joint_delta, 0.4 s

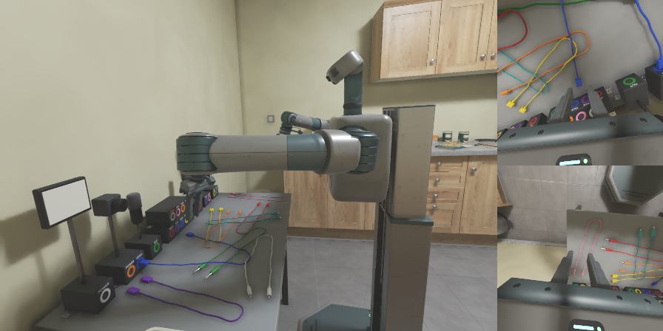R joints 141 91 -121 139 -88 93 -132, 404 -441 1023, 27 0 -96, 0 100 0, 36. L joints 96 31 -103 99 -100 70 -125, 681 117 905, 26 -7 -96, 27 96 1, 36. Torso joints 669. Base. Camera 175 955 1301, 28 -94 -20, -96 -27 -6

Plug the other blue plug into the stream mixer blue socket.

R500501500500500500500500 L483491497486489486496500 B500500500
